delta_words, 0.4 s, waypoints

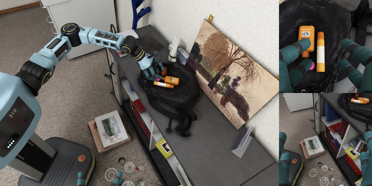R -130 683 134, 3 42 91, 100 -6 0, 112, tips 19 -66 131, 19 66 131, -19 66 131, -19 -66 131. L 99 765 665, 68 70 -21, -29 0 -96, 43, tips 19 30 131, 19 -30 131, -19 -30 131, -19 30 131. Camera 922, 0 82 58, 100 0 0

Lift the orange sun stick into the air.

R left 1 tipaway 0 L right 13 down 6 away 6 ccw 2 open 1t500500500i500500500m500500500r500500500
